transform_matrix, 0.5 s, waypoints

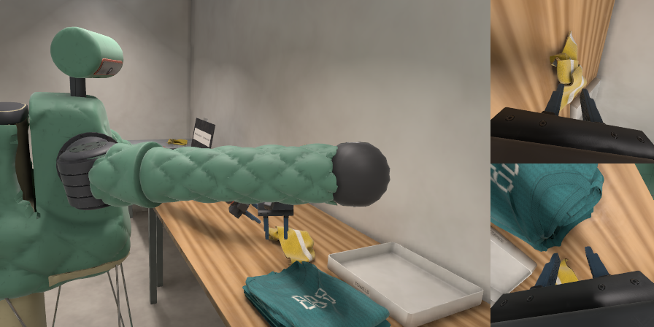R 614 -143 155, 8 -5 -100, -86 50 -9, 48. L 697 112 113, 76 -28 -58, 54 -21 81, 32. Base. Camera 29 -1081 644, 43 87 -23, 90 -43 5
right matrix: -0.499 -0.863 0.077 0.614 -0.866 0.497 -0.046 -0.143 0.002 -0.090 -0.996 0.155; gripper: 0.048
left matrix: 0.349 0.545 0.763 0.697 0.937 -0.208 -0.280 0.112 0.006 0.812 -0.583 0.113; gripper: 0.032
base: 0.000 0.000 0.000

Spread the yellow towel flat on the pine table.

right matrix: -0.280 -0.954 0.103 0.657 -0.960 0.279 -0.027 -0.103 -0.003 -0.106 -0.994 0.133; gripper: 0.049
left matrix: 0.213 0.417 0.884 0.725 0.977 -0.092 -0.192 0.091 0.001 0.904 -0.427 0.086; gripper: 0.029
